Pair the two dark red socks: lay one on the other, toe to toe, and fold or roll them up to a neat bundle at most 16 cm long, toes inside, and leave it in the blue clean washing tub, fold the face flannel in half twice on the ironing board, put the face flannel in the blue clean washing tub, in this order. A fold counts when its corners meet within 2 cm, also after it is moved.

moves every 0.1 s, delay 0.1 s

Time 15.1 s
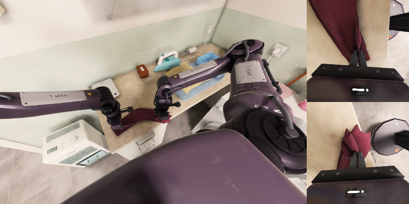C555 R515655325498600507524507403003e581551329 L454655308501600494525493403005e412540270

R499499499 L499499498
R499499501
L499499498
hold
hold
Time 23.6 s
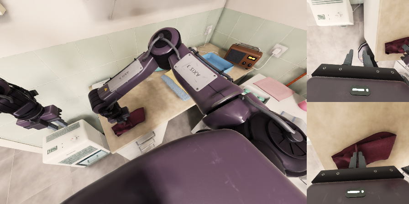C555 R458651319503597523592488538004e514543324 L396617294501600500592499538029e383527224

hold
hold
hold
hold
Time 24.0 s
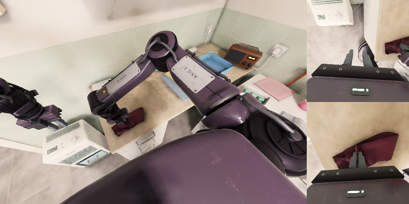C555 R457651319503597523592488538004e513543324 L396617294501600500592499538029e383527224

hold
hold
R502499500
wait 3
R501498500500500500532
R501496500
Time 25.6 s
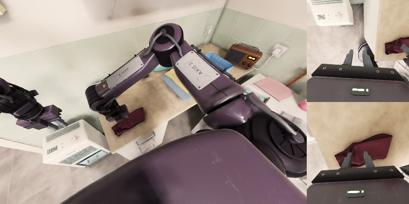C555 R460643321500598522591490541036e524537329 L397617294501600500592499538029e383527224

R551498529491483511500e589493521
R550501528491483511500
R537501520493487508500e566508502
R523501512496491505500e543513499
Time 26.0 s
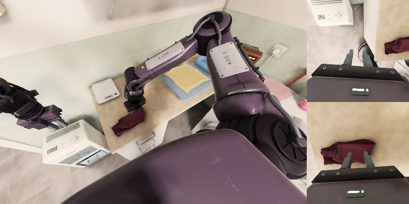C555 R479642333481598508578510562036e559537333 L396617294500600500592500538029e382527224

R511500505498496502500e521510499
hold
hold
hold
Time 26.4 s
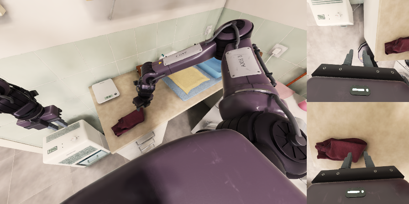C555 R484642336478597504574514566036e565539333 L396617294501600500592499538029e382528224

R502512498500500500520
R502524497500499500500
R501529498
R501528499
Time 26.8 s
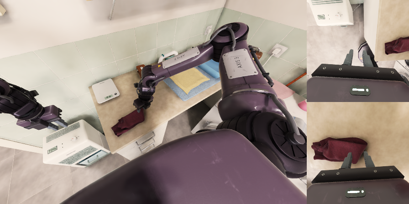C555 R484648335478597504574514566040e564542334 L396617294501600500592499538029e382528224

R501521499e495519502
R501512499e498514501
Re499508501
R501501499
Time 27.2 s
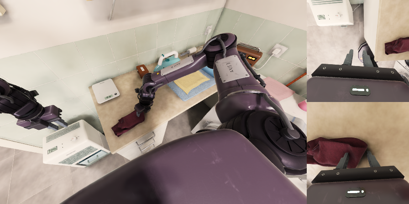C555 R484657335478597504574514566056e562549334 L396617294501600500592499538029e382527224

hold
hold
R498501497500500500460
R494501494500500500460
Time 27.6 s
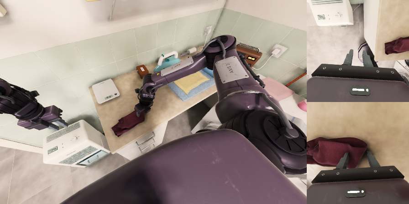C555 R484658335478597504574514566056e562550335 L396618294501600500592499538029e382528224

R492500491499500500460
R492500491
R492499492500500500460
R494499494501500500490
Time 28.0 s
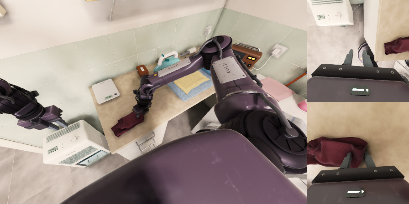C555 R481658332478598503574514566032e559550335 L396618294501600500592500538029e382528224

R498500496500500500491
R500500498500500500493
hold
R501501499500500500490
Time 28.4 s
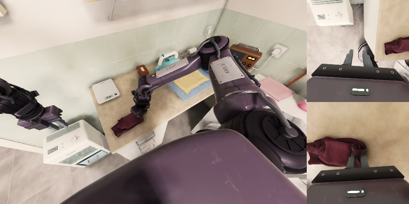C555 R479658331478598504574514566021e558551335 L396618294501600500592499538029e382528224

R501500499500500500490
R502501499500500500495
hold
hold
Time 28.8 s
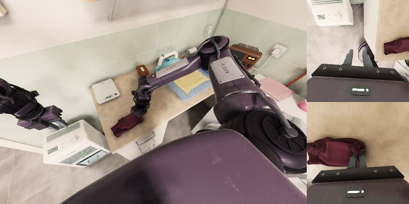C555 R479658331478597504574514566012e558551335 L396618294501600500592499538029e382528224

R502500500500500500495
hold
hold
R498492497503500497500
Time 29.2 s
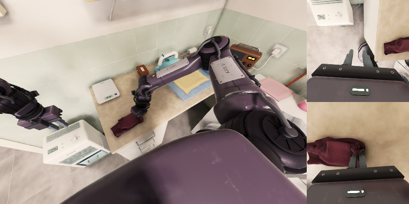C555 R479658331478597504574514566007e558551335 L396618294501600500592499538029e382528224

R494483494505501494500
R487473490505501494500
R480467487504501495500
R474467483501500498500
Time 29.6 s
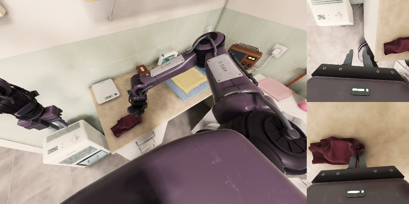C555 R474649328485598510575505566006e547545335 L396618294501600500592500538029e382528224

R470472479498500502500e476487496
R468488478497500504500
R467503478496499505500
R470513480496499505500
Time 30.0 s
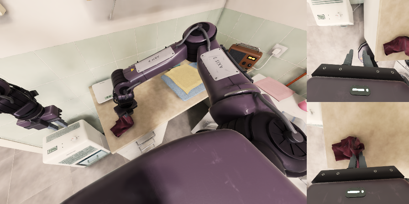C555 R460640319482598507575509566006e537543334 L396617294501600500592499538029e383527224

R475517483497500504500
R481515487497500503500
R488510491498500503500
R495505495
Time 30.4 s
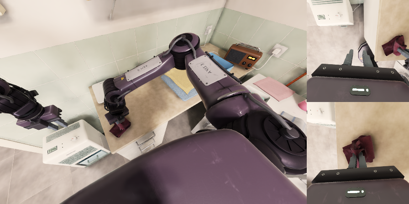C555 R451646313478597503574515566006e531548332 L396617294501600500592499538029e383527224

R500501498
hold
hold
hold
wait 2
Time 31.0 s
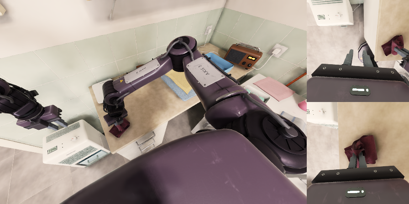C555 R449648311476597502574517566006e530550332 L396617294501600500592499538029e383527224

R500498498500500500540
R499496497500500500540
R499495496500500500540
R499496496500500500540
R499496496500500501540
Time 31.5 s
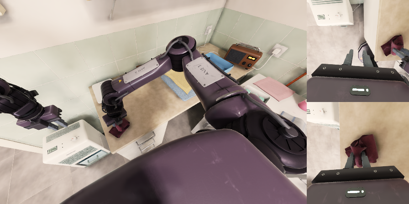C555 R448646310476597502574516566035e529549332 L396617294501600500592499538029e383527224

R499494496500500501540
R500486497500500500540
R501478499500503499539
R504474501499517497500e495485497
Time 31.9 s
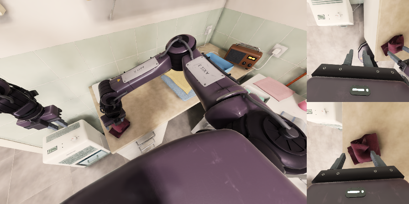C555 R447642309476597502574517565093e529546331 L396617294501600500592499538029e383527224

R506474502498531495500
R506481502497538493500
R506490502496541493500e481490491
R507496501496541494500e480479488
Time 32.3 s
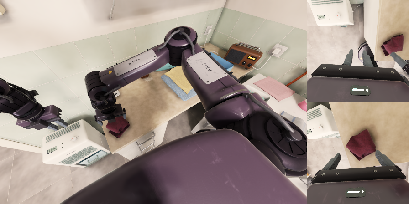C555 R449632310485599507594512531110e525543330 L396617294501600500592499538029e383527224

R507498501495541495500e484481489
R506499501494539496500e491488493
R506499501494536497500e495498497
R505499500495527498500e499502500
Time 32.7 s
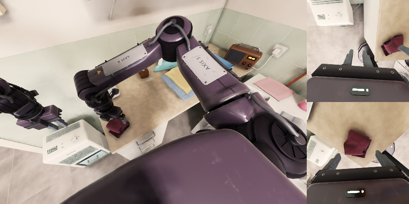C555 R451632311497600505595504469110e519535326 L396617294501600500592499538029e383527224

R503500500497518499500e500505501
R502500499499509500500
hold
R501499499500500500500
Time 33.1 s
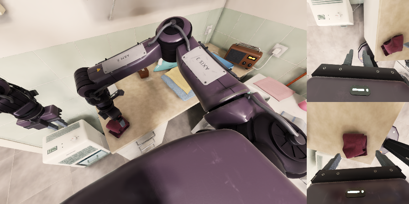C555 R452632310500600500581500441110e520536326 L396617294501600500592499538029e383527224

hold
hold
R500506501
R498515503
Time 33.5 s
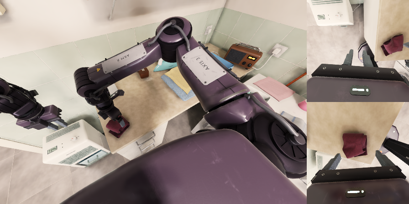C555 R452632311500600500581500441110e520536326 L396617294501600500592499538029e383527224

R495526505500501500500
R493534507
R496536505500501500500
R499533502
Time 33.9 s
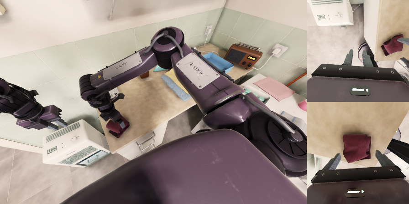C555 R449643313500600500581499441110e516543326 L396617294501600500592499538029e383527224

R503526499
R505520497
R505514497
R504509498
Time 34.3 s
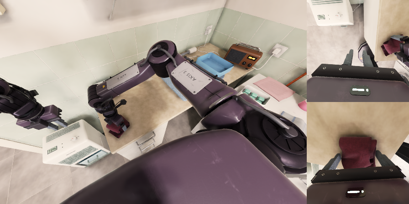C555 R449655313500600500580499440110e514551325 L396617294501600500592499538029e383527224

R502504499
hold
hold
R502499499500500500460
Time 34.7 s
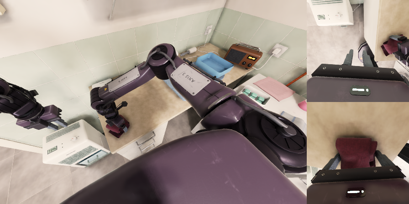C555 R450658312500600500580500440110e514552325 L396617294501600500592499538029e383527224

R502499499500500500460
R502499500500500500460
Re497498499
hold
R501499499500500501490
R501499499500500501490
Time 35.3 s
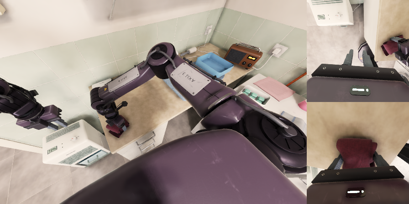C555 R450658313500600500580499440074e514551325 L396617294501600500592499538029e383527224

R501499500500500500490
R501499500500500500490
R501500499500500500490
R502500499500500500490
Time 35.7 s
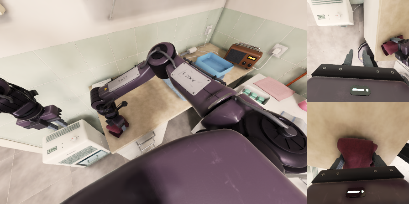C555 R450658313500600500580500440073e514551325 L396617294501600500592499538029e383527224

R502499499500500500490
R502499500500500500490
R501499500500500500490
R501499500500500500490
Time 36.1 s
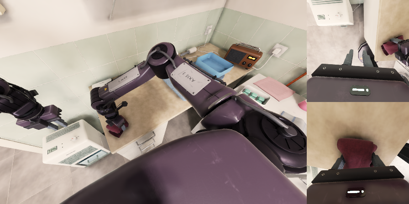C555 R450658312500600500580500440074e514551325 L396617294501600500592499538029e383527224

R501500499500500500490
R501500499500500500490
R502499499501500501490
R502499499501500501490
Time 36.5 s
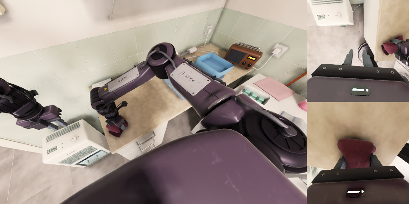C555 R450658313501600499580499440062e513552325 L396617294501600500592499538029e383527224

R501499500500500500490
R501499500500500500490
R501500499500500500490
R502500500500500500490
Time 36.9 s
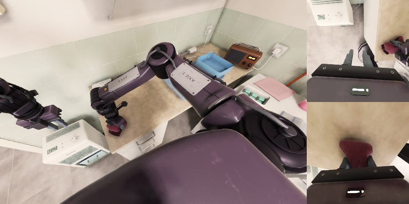C555 R450658312500600500580500440042e513551325 L396617294501600500592499538029e383527224

R502499500500500500490
R502499500500500500490
R501500499500500500490
R501500499500500500490
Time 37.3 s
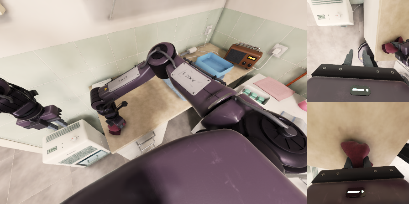C555 R450658313500600500580500440025e514551325 L396617294501600500592499538029e383527224

R501500499500500500490
R501500499500500501490
R501500499500500501491
R502500500500500500491
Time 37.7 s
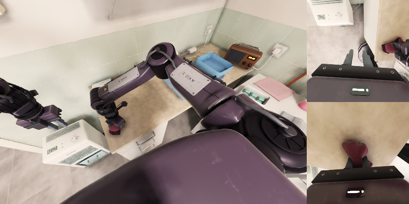C555 R450658312500600500580500440018e514551325 L396617294501600500592499538029e383527224

R502500500500500500491
hold
hold
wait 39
R503488501 L504499502500497501508
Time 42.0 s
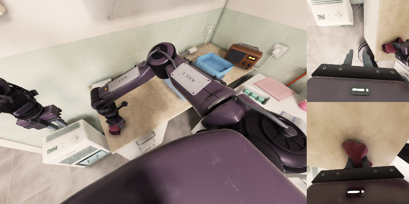C555 R450658313500600500580500440017e514551325 L396617294501600500592499538029e383527224

R505475503 L506500505500494501500
R507463505 L508500507500492500500
R509455505e512473504 L509500508500491500500
R509453505e513472503 L509501509500490501500
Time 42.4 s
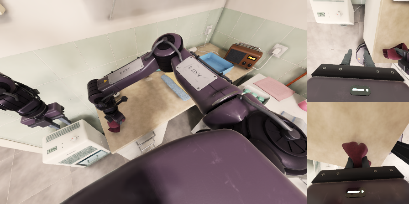C555 R452645314500600500580500440017e517546327 L399617297500600500588500547037e384527226

R509453506e514474502 L509501509500489501500
R511453508500501500500e515468499 L510501510500489500500
R514453510e517464497 L511500512500487500500
R521457515500502501500e525465497 L514501516500483501500
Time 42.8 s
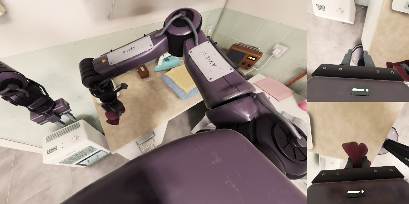C555 R456625318500600500580500440017e525532328 L402618301500600500579501562037e385528232

R529463522501503501500e533469498 L518502520500479501500e513497527
R537474531501504502500e541481501 L522502523500475501500e517495531
R544485536502505503500e547492504 L523501526500473501500e518500532
R548494539502506502500e548500504 L523503527499471500500e519506533
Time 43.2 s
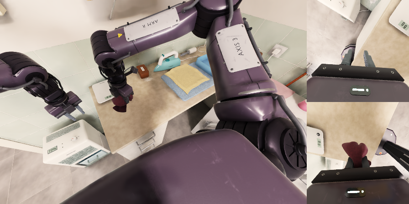C555 R470611329498600501577503436017e540519327 L410619311498600499553502585037e390527243

R548498540503507502500e547504502 L523503527499471500500e523502532
R548500540503507503500e546506499 L523503527500471500500e525503531
R548500539503507503500 L523503526500471500500e525506530
R548500540503507502500 L523503525500471500500e527506529
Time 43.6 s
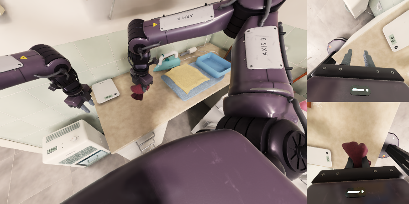C555 R491610347494600505570508429017e562520327 L420621323500600497511503599037e399527256

R548501540503507502500e536515495 L522502525500471501500e528508528
R547503539503506502500 L521503525500472500500e529510526
R548504539503506502500 L520503525500472500500e531509524
R545503538503506502500 L519502523500474500500e531511522
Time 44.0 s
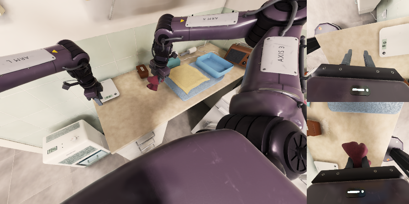C555 R512611365491599509563513424017e580525324 L430622335501600496467504594037e411530267

R542503534503506501500 L518502521500477499500e530515520
R532502526503505501500 L513502515500482499500e525513515
R519501516 L508500509500488500500
R508500507501502500500 L503500502500494500500
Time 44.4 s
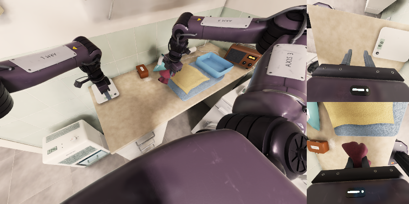C555 R529613379490599513557517420017e589529320 L436623344503600495439505579037e422535274

hold
R499498498501501500500
hold
hold
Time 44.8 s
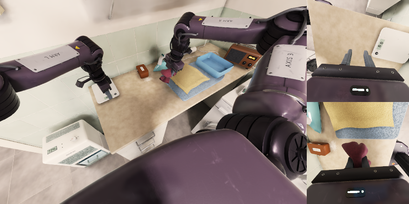C555 R530613380490599514557517420017e590530320 L437623345503600495436505577037e424536275

hold
R499499498
R498499497 L499499497
hold
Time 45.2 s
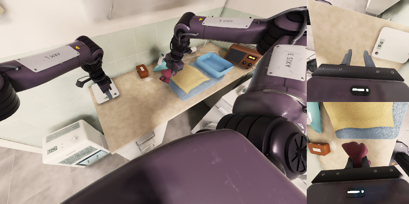C555 R530613380490599514557517419017e590530320 L437623345503600495436505577037e424536275

hold
hold
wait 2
B501494500
B502485499
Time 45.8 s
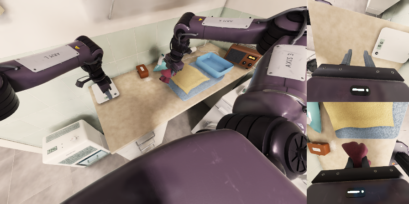C555 R530613380490599514557517419017e590530320 L437623345503600495436505577037e424535275

B503474498
R503501501500501501500 B504465497
B505457496
B505453495
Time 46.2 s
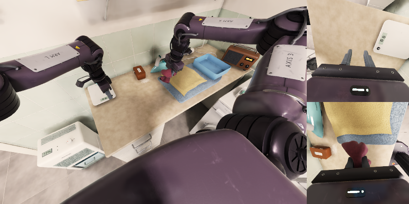C555 R530613380490599514557517419017e594530322 L437623345503600496436505577037e428536278

B505450496
B505450496
B505452496
B505456496
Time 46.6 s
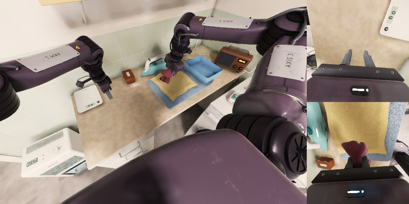C555 R530613380490599514557517419017e592530321 L437623345503600495436505577037e426535277

B504462497
B503470497
B502480498
B501490499
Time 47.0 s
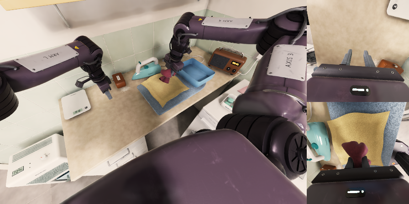C555 R529613379490599514557517419017e589530319 L436623344503600495436505577037e423535275

B501495500
B503491499
B507481499
B511470498
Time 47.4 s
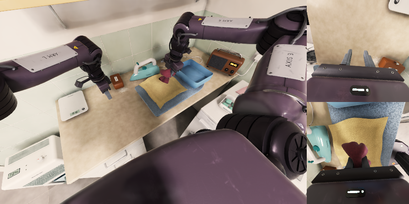C555 R530612380491598515557517420017e593530323 L437623345503600496436505577037e427536278

B513461497
B515455496
B517451496
B518450496
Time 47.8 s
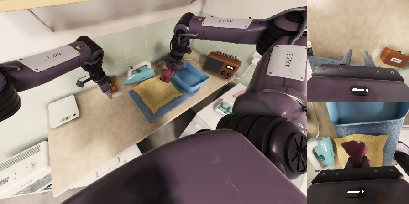C555 R530613380490599514557517419017e590530320 L437623345503600495437505577037e425536276

B517450496
B517451497
B516455497
B514460497
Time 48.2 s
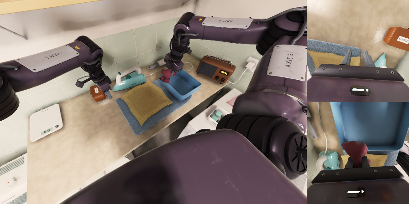C555 R530613380490599514557517419017e590530320 L437623345503600495436505577037e424535275

B511467497
B508475498
B505484499
hold
